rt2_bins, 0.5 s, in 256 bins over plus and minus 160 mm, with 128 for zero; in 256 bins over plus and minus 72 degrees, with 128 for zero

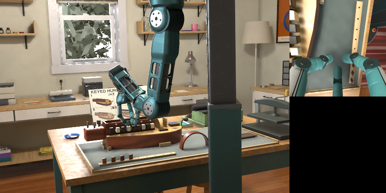R 297 -262 163, -20 6 -98, -4 100 7, 21, tips 0 -19 153, 17 10 153, -16 9 152. Base. Camera -16 1230 503, 16 -98 -14, -99 -16 -3

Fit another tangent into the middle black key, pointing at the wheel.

0 119 199 72 128 122 131 219 128 128 128 128 128 128 128 128 128 128 128 128
